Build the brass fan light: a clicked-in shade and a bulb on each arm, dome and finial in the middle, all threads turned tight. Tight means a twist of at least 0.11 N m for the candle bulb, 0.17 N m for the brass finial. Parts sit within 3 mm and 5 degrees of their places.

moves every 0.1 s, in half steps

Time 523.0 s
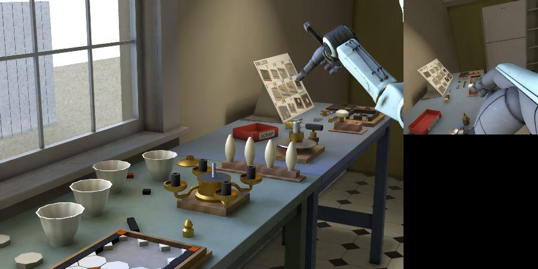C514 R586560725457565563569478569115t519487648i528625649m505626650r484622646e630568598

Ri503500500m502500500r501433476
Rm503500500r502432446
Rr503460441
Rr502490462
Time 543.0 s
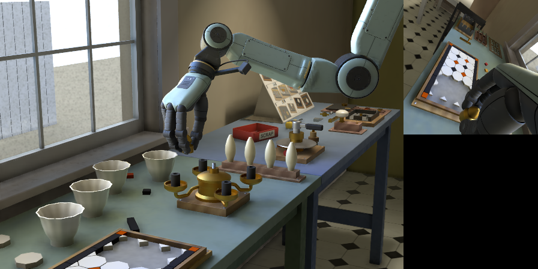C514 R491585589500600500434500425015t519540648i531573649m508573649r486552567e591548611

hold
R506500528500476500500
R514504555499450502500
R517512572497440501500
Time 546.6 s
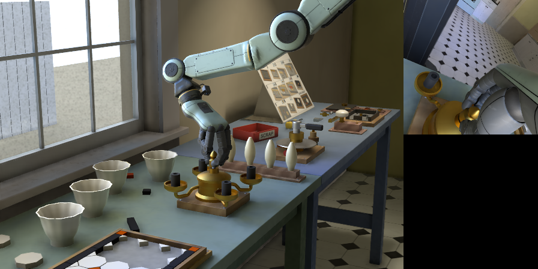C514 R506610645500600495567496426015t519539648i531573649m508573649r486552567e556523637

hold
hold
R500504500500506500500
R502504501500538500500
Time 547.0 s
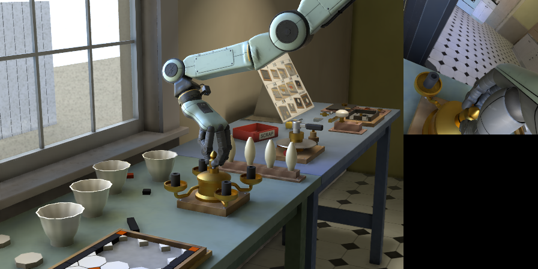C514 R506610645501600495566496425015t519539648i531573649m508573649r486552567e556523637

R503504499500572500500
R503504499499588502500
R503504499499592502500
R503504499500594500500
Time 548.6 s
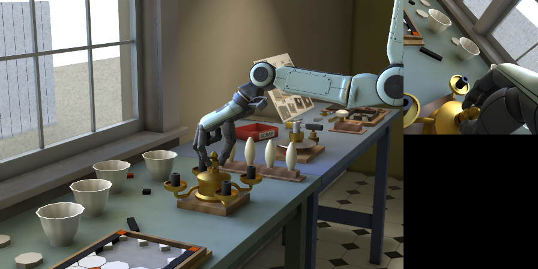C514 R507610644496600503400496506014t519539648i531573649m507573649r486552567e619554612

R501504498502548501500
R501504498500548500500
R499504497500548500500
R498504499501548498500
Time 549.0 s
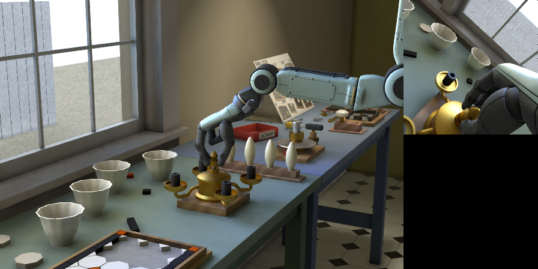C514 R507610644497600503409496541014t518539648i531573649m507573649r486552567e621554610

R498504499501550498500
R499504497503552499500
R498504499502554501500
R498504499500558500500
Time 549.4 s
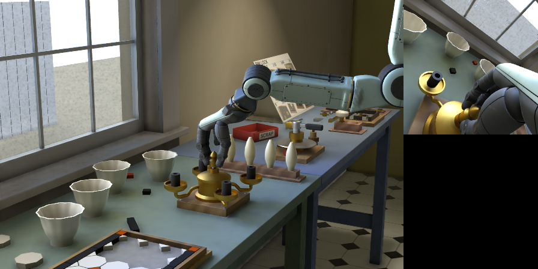C514 R507610644498600505431495573014t518539648i531573649m507573649r486552567e617554610

R498504499501564498500
R498504499501570498500
R498504499501576498500
R498504499499582497500
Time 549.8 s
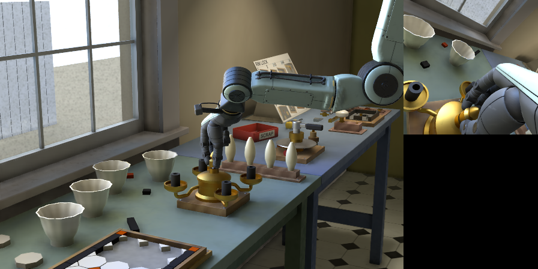C514 R507610644500600505477496597014t518539648i531573649m507573649r486552567e604552610

R497504501499586497500
R497504501499586497500
R500502500501560498500t504524492
R500502500501524498500
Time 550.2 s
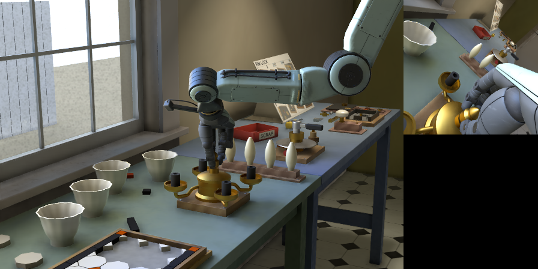C514 R506610644503600503533496594014t518539648i531573649m507573649r486552567e584546610

hold
hold
R502504501496498502500t502515496i498491497m500492497
R502504501494498506500t500503500i500498500m500499500
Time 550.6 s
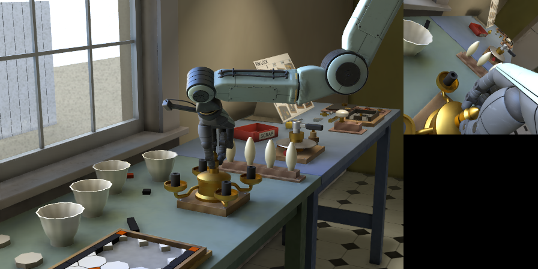C514 R506610644502600502535497594015t519539648i531573649m507572649r486552567e584546610

R503502499497498505500t499500500i500501500m500501500
R501504498499496502500t500500499
R501504498500492500500t500500499i499501499m500501499
R500502500500484500500t500499500m500501500
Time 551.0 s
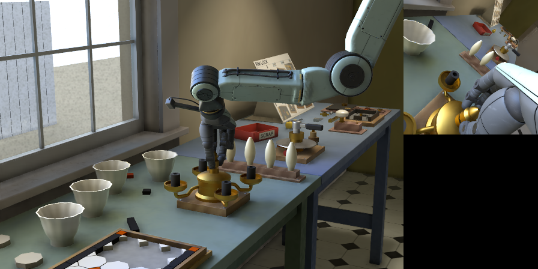C514 R507610644500600501532499595019t519537648i531575650m507574649r486552567e587547611

R500500500500456500500t500496500i500503500m500504500
R500500500500426500500i500503500m500504500
R503498499500418500500m500503500
R503498499499420502500r500499501
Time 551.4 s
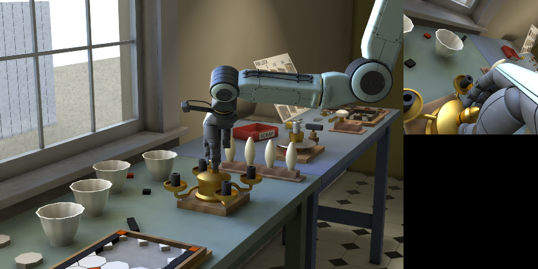C514 R507611644501600500486500599026t518533648i531578649m507579649r486552567e601551610

R502500501499424502500m501500500r500498506
R502500501501428503500i500501501m501500501
R502500501501434503500r500499507
R502500501502440501500t501500500r500499506
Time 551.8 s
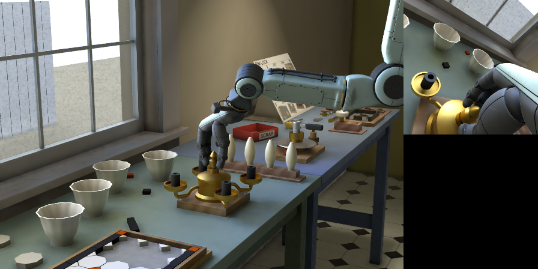C514 R507611644500600500436500577027t518533648i531580650m508579650r486549574e615553611

R501498503500444500500m500501500r500499505
R499498502499446502500
R500500500499448502500r500500502
R502500501499450502500
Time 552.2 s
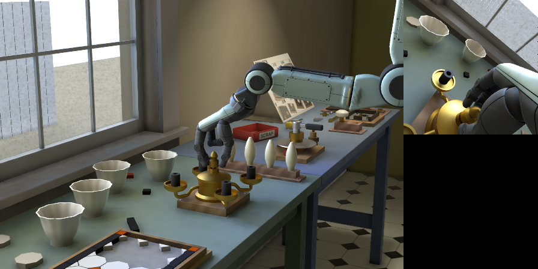C514 R507610644500600500411500545028t519533648i531580650m508580650r486548579e619554611

R501500503499450502500
R499500502500448500500
R499500502500448500500
R500500500500448500500
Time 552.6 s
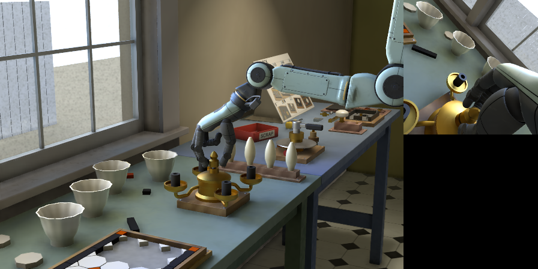C514 R507610644500600500400500507028t519533648i531580650m508580650r486549580e616554613

R500500500500446500500
R499500502500440500500
R501502503500436500500
R501500503500432500500
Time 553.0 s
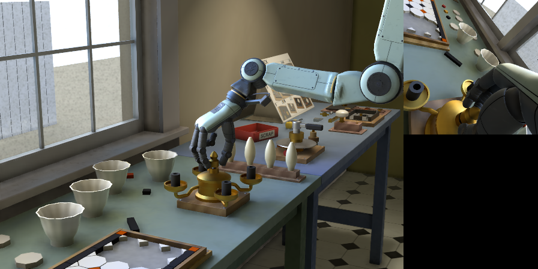C514 R507610645499600501407499463028t519533648i531580650m508580650r486549580e609552618

R499500502499426497500
R499500502499420497500
R499500502499416497500
R500500500501410498500
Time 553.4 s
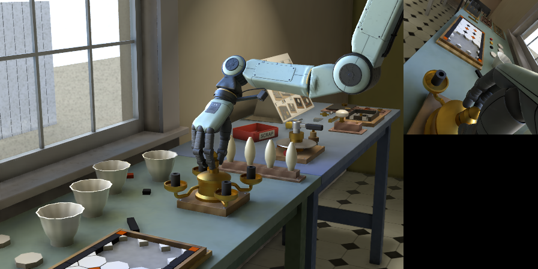C514 R507611645499600500443500418028t519533648i531580650m508580650r486549580e593548628

R500500500501408498500
R500500500499408497500
R498498499499408497500
R498498499502408497500
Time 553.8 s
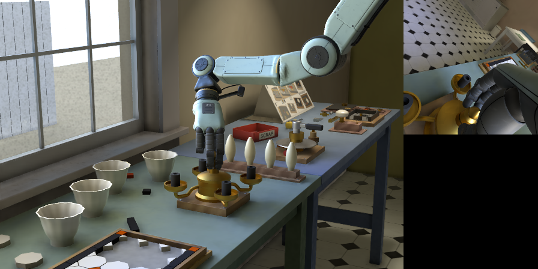C514 R507611645498600500510500400028t519533648i531580650m508580650r486549580e574537636

R498500499502410497500
R498500499502410497500
R501498498501408498500
R501498498503406499500
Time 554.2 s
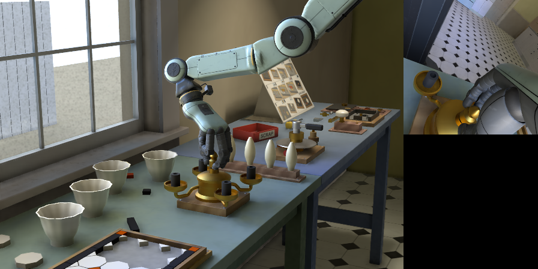C514 R506611645499600499571500429028t519533648i531580650m508580650r486549580e558526635

R501498498504428498500
R498498499504466498500
hold
hold
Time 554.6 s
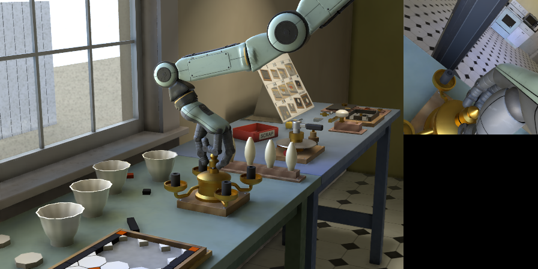C514 R506610644500600500590500456028t519533648i531580650m508580650r486549580e554523631

hold
hold
Rt500502501i500496500m501496500
R502502501500502500500t500503501i500494500m501495500
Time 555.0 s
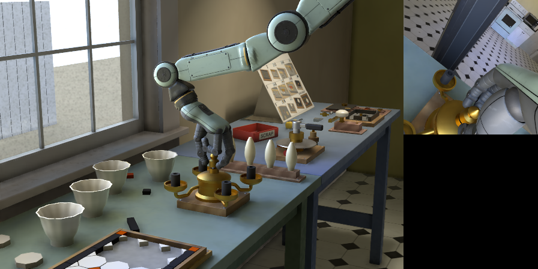C514 R506610645500600500590500456026t519533648i531579650m508579650r486549580e553523631

R502502501t500504500i500494500m500495500
R502500501500504500500t500506500i500499500m500495500
R500500500500510500500t501513496i499493497m499494497r500500498
R500500500500520500500t503525491i498487495m499490495r500500496
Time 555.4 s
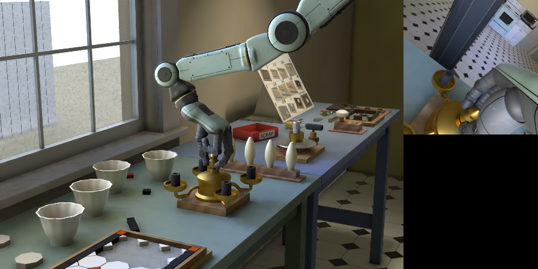C514 R506611645500600500588500452018t519537649i531575650m508574650r486549579e554523631

R500500500500548500500t503527490i498486495m499489494
R502498501500576500500t503524492m500490496r500500496
R502498501500588500500t503527490i497484495m500489495r500500497
R502498501499590502500t504532487i497482494m500486494r500500497
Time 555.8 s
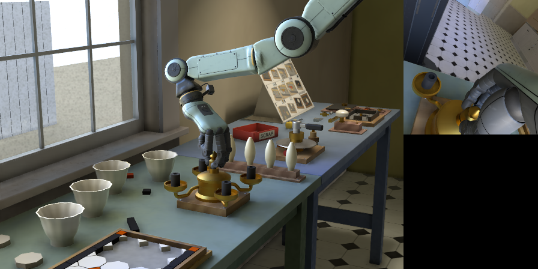C514 R506611645500600501561500421016t519539648i532574650m508573649r486549574e561528636

R502500501499592502500t504534486i496481493m499485493r500501497
R503500499499590502500t504532487i496482494m499486494r500501497
R503500499501590503500t504530488i496484494m499487494r500501497
R503500499501592503500t503528489m500489495r500501497
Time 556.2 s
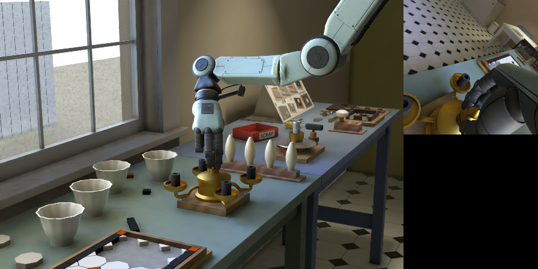C514 R507611645500600500488501401015t519539648i531574650m508573649r486550570e579540634

R503500499499592502500t503525491i497485495m500490496
R501500498499592502500t503524491r500501498
R501500498502588501500t503524492i498486495m500491496r500501499
R502500497502582501500t502523492
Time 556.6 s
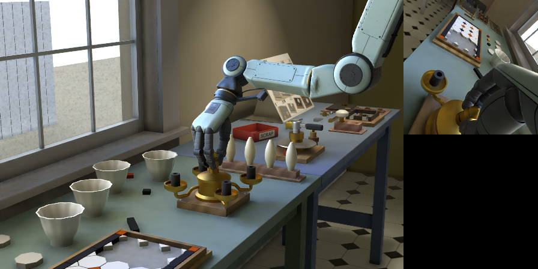C514 R507611645501600500428500431016t519538648i531574650m508573649r486551567e598549625

R502500497502578501500
R501500498502570501500i498487496
R501498498502564501500
R501498498502562501500
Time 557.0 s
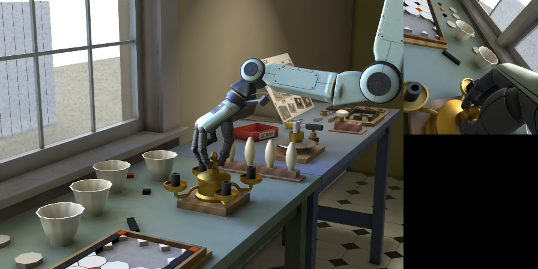C514 R507611645501600499402500479016t519538648i532574650m508573649r486551567e611553616

R501500498502558501500
R501500498502554501500
R501498498503552499500
R499498497503552499500
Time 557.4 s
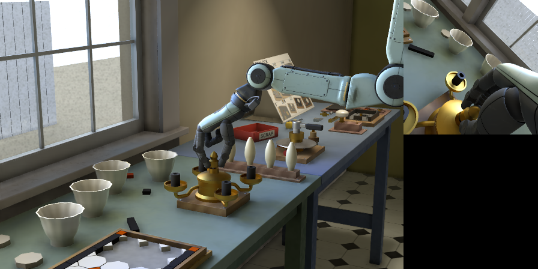C514 R507611645500600499402500521016t519539648i532574650m508573649r486551567e618554612

R499500497503550499500
R501498498502550501500
R499498497502552501500
R499500497503552499500
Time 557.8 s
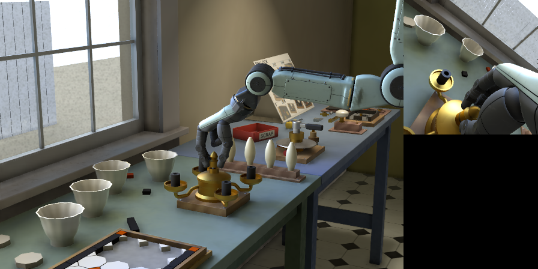C514 R507611644499600499418500557016t519539648i532574650m508573649r486551567e619554611

R498498499501554498500
R498498499501558498500
R498500499501564498500t504523492i497486495
R498500499501568498500
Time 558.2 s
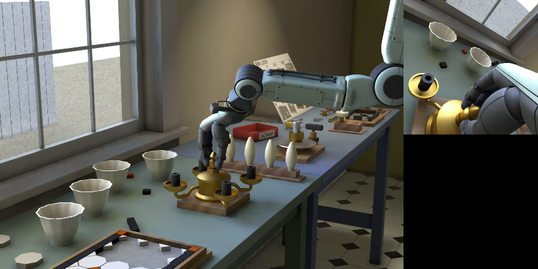C514 R507611644499600500451500587016t519539648i532574650m508573649r486551567e612553611

R498498499501572498500
R498498499501576498500
R498500499499582497500
R498498499499586497500
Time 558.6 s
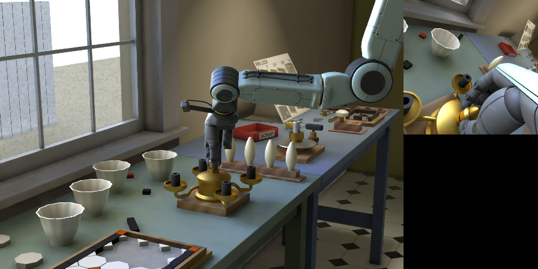C514 R507611644498600500507500600016t520538648i532574650m508573649r486551567e596550610

R498498499499564497500
R498498499499528497500
R500498500499506497500t503524491
R500498500
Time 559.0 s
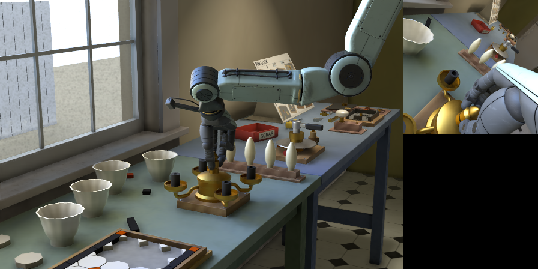C514 R507611644499600500535500594016t520538648i532574650m508573649r486551567e586547611

Rt503520493i497487496m499492497
Rt501510497i498494498m500496498
R500498500500498500500t500500501i500499500m501500500
Rt500499500i500501500m500501500
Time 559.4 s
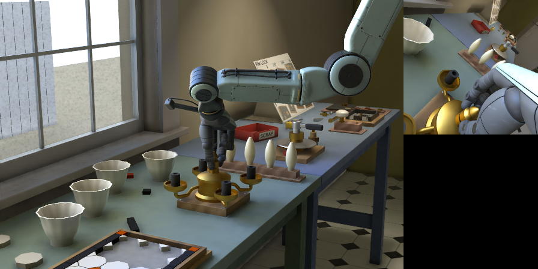C514 R507611644500600500535500594018t519537649i532574650m508574649r486551567e586547611

R500500500500498500500m500501500
R498500499500494500500t500500499i500501499
R500500500500490500500t500499500i500501500m500501500
R501500498500468500500t500496500i500504500m500504500
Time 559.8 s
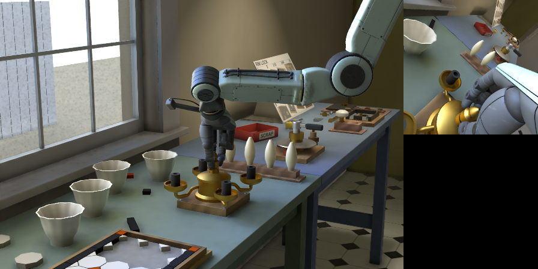C514 R507611644500600500530500595021t519536648i532576650m508575649r486551567e587547611

R501500498500436500500t500497500m500504499
R503500499500420500500i500502500m500504499
R503498502502418501500m500501500
R502500501501422503500r500498505
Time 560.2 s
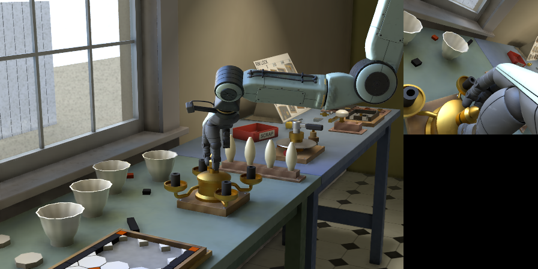C514 R507611644501600500477500597028t519533648i532579650m508580649r486551567e604552611

R502502501499428502500i499500500m500499501r500499506
R502500501500432500500r500499506
R500500500501438503500r500499506
R500500500501442503500r500499506
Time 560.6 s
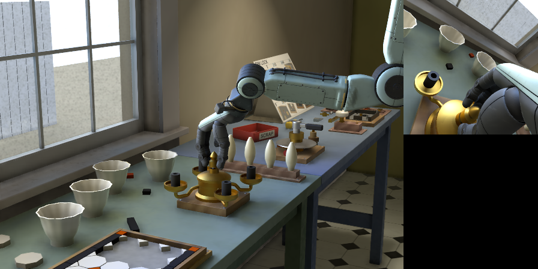C514 R507611644500600500432500573028t519533648i531580650m508579650r486549575e616554611

R502500501499444502500r500499504
R501500503499448502500
R501500503500450500500r500500501
R500500500500450500500m500501500
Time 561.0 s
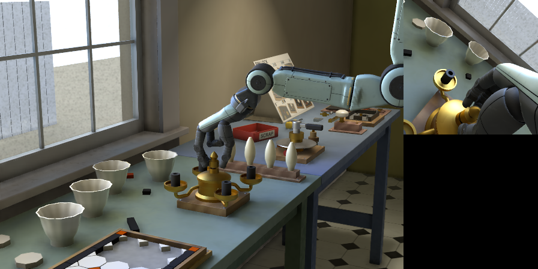C514 R507611644500600500408500540027t519533648i531580650m508579650r487548579e619554611

R500500500500448500500
R501500503500448500500
R501500503500448500500
R502500501498446499500
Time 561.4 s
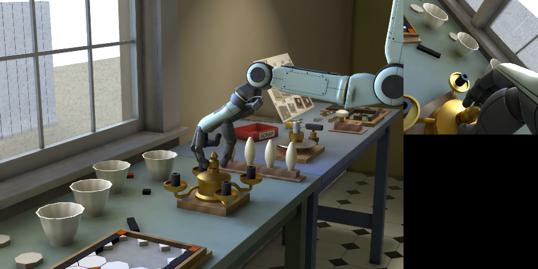C514 R507611645500600501400500501028t519533648i531580650m508580650r486549580e616553613

R499500502498442499500
R499500502500438500500
R499500502500436500500
R500500500498430499500
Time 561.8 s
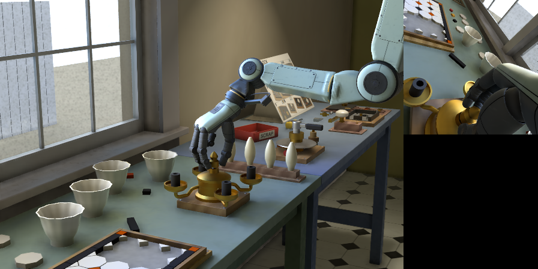C514 R507611645499600501410500457028t519533648i531580650m508580650r486549580e607552619

R500500500499422497500
R499500502501416498500
R498500503501412498500
R499500502499408497500
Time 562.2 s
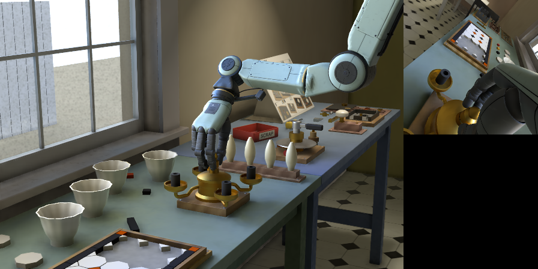C514 R507611645499600501452500412028t519533648i531580650m508580650r486549580e591546629

R500500500499408497500
R500500500499408497500
R498500499501408498500
R498498499502410497500
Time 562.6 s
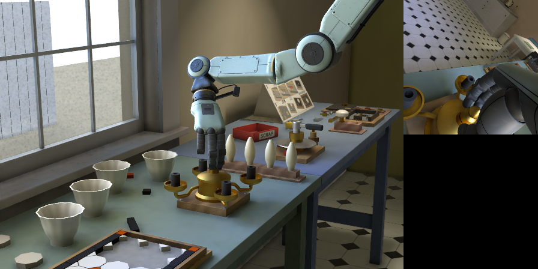C514 R506611645498600500520500402028t519533648i531580650m508580650r486549580e571535636

R501498498502410497500
R501498498502408497500
R501500498504406498500
R498498499503416499500
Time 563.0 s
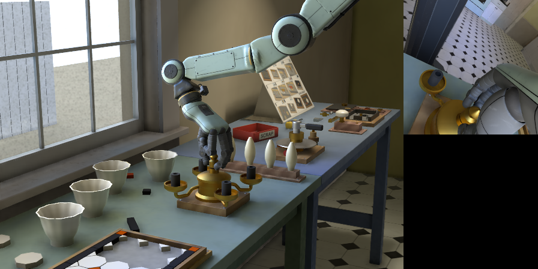C514 R506611645499600499578500437028t519533648i531579650m508580650r486549580e556525634

R498498499502450497500
hold
R502500501503498499500
hold
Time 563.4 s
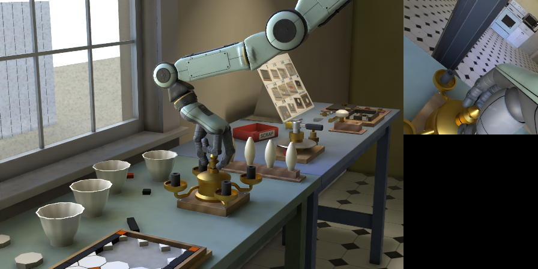C514 R506611645500600500590500456028t519533648i531579650m508580650r486549580e553523631

hold
Rt500501500i500497500m500498500
R498500499500502500500t500504500i500494500m500495500
Ri500494500
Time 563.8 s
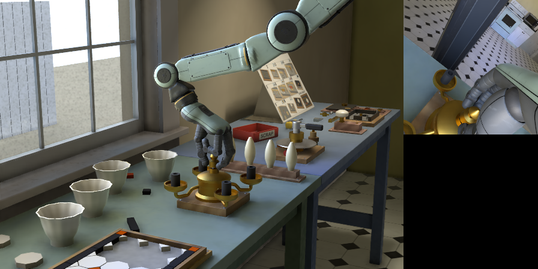C514 R506611645500600500590500456024t519534648i531577650m508578650r486549580e553523631

R501500503500504500500t500504500i500495500m500495500
R502500501500510500500t500499500i499498499m500499500
R500500500500520500500t502517495i498490496m499493497r500500498
R500500500500548500500t505534486i497482493m499485492r500500496
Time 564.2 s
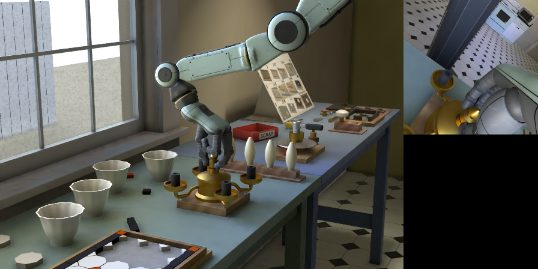C514 R506611645500600500586500448019t519536648i531574650m508574650r486549579e554523632

R499500502500578500500t505534486m499485493
R502498501499590502500i497482494r500500497
R503498502499590502500t505538483i496478491m499483492r500500497
R503498502499590502500t506540481i496476490m499482491r500500497
